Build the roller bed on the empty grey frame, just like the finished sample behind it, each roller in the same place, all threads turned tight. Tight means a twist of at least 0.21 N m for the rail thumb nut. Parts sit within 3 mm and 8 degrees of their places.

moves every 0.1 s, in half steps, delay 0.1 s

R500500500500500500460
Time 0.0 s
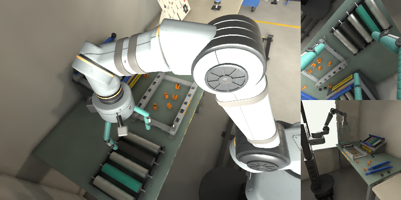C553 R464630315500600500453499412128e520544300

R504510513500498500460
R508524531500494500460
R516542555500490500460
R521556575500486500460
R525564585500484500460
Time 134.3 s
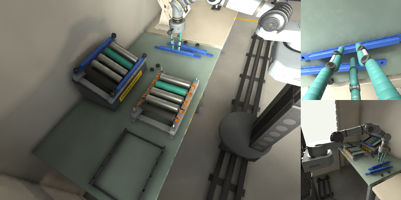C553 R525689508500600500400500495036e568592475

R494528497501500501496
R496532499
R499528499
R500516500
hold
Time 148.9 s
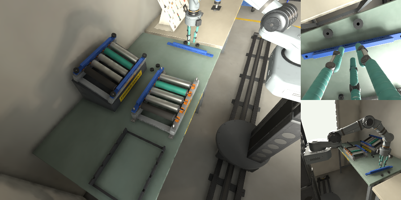C553 R550684516500600500600500495036e582578478

hold
hold
hold
hold
hold
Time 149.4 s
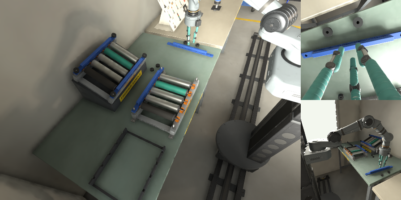C553 R550684515500600500600500495036e582578478

hold
hold
R500516503
R501534504
R501546504
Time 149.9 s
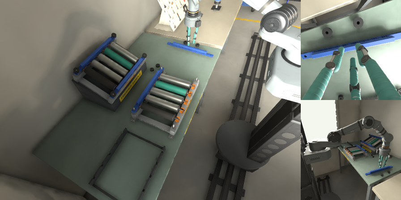C553 R550687515500600500600500495036e582579478

R500548506500498500496
R500538503
R500524500
hold
hold
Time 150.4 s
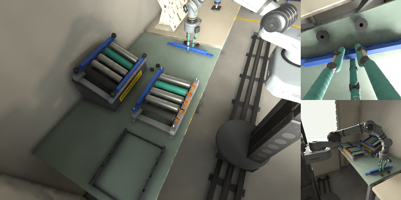C553 R550696516501600500600499496032e580586481

hold
R500500500501500501484
hold
hold
hold
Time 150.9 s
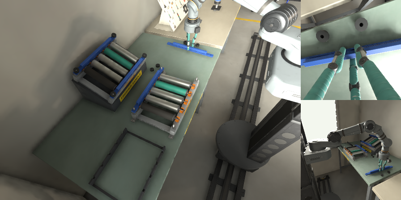C553 R550696516500600501600500496026e580586481

hold
hold
hold
hold
R500476500500504500500
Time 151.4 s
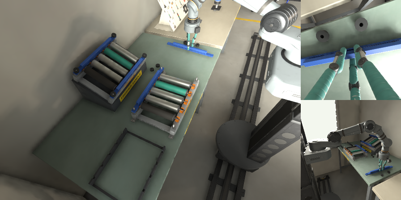C553 R550696516500600501600500496025e580586481

R500450497500510500500
R497426483499518499500
R493414465499526499500
R488420442499530499500
R485432422499530499500
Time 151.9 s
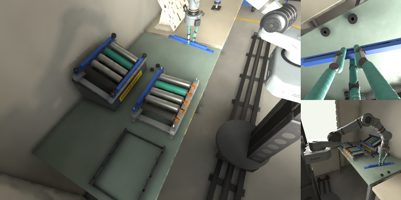C553 R549679511500600501598500479025e582574476

R484450407499530499500
R481466398497532500500
R480478394497532500500
R480486394499530499500
R478494392499530499500
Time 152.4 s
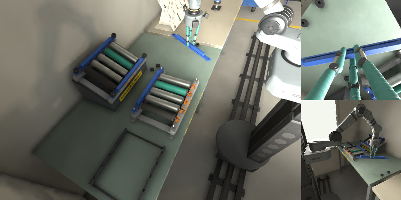C553 R544669485499600500587501452025e580558458

R480498391499532499500
R481498392499532499500
R481498395500530500500
R481498395500530500500
R480498394497532500500
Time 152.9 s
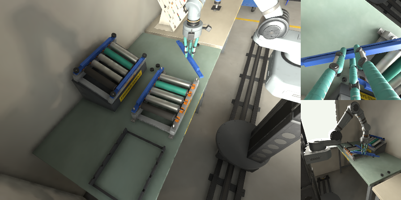C553 R539668455500600501570501428025e575551439

R478500392497532500500
R480500394500532500500
R481498395500532500500
R482498394497530500500
R481498395497530500500
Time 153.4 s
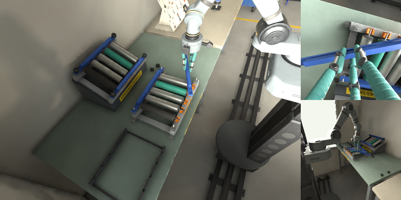C553 R534668425500600500544500410025e570548420

R478498395500532500500
R478500395500532500500
R480500394499530501500
R481498401499528501500
R484498409499526501500
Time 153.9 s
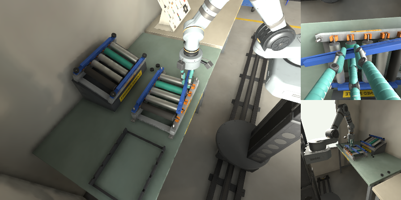C553 R528668396500600500517500401025e567549400

R488500433500520500500
R492500460500512500500
R497498483
R499498496497502500500
hold
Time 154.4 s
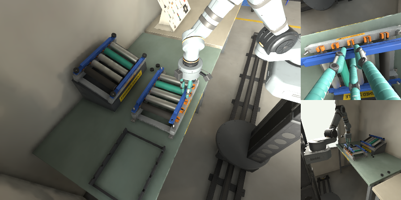C553 R526668383500600500504500400025e565550389

hold
hold
hold
hold
R503502500
R503506500
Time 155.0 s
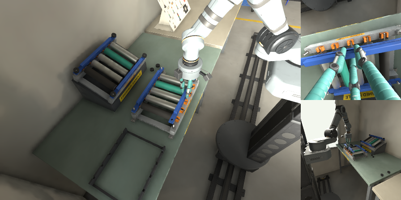C553 R526668383500600499503499400025e565550390

R503508497501500501500
R503510497
R504510499
R504510499
R504508499
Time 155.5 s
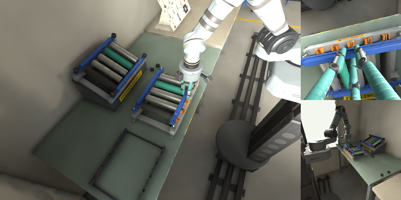C553 R527671383500600500503500400025e564551389

R504508499
R504510499
R503510497
R501510499
R503508500
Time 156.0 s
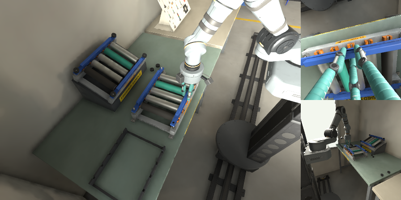C553 R528673382500600500503500400025e563552388

R501508501
R500510500
R500510500
R500510500
R500510500
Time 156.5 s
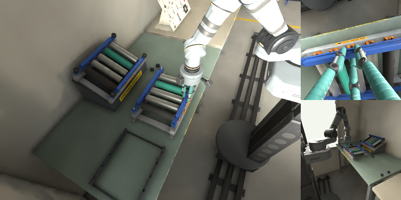C553 R528676383500600500503500400025e561553388

R500510500
R500510500
R500510500
R500510500
R500508500
